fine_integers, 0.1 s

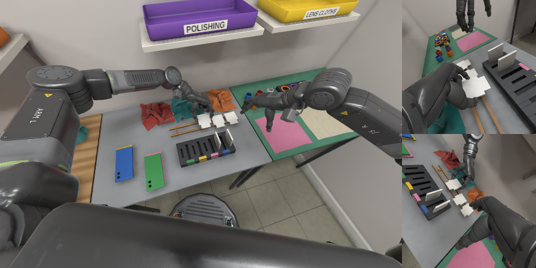R 436 -146 154, 0 0 -100, 65 76 0, 96, tips 15 -12 123, 21 106 124, 4 106 125, -13 107 122, -28 104 102. L 494 56 62, -28 -17 -94, -32 94 -8, 35, tips 15 -12 124, 15 -79 125, 6 -45 63, -10 -42 57, -21 -41 51. Base. Head 8 54. Camera 98 10 554, 52 8 -85, 14 -99 -1
43585,-14642,15353,10850,29447,-37,9600,1493,-1203,12306,2112,10564,12424,395,10632,12532,-1255,10668,12163,-2816,10435,10223,49401,5576,6215,4457,-27878,1827,3478,1490,-1240,12443,1517,-7939,12538,614,-4497,6270,-962,-4151,5681,-2149,-4061,5123,0,0,0,1389,9429

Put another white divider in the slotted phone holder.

43604,-14652,15367,10851,29446,-42,9600,1492,-1200,12307,2112,10562,12425,393,10631,12533,-1256,10666,12164,-2816,10434,10224,48541,5445,7075,3110,-28982,2580,1943,1605,-3599,12039,1725,-5704,12141,615,-4500,6235,-1062,-4251,5581,-2149,-4157,5133,4,7,2,1388,9419
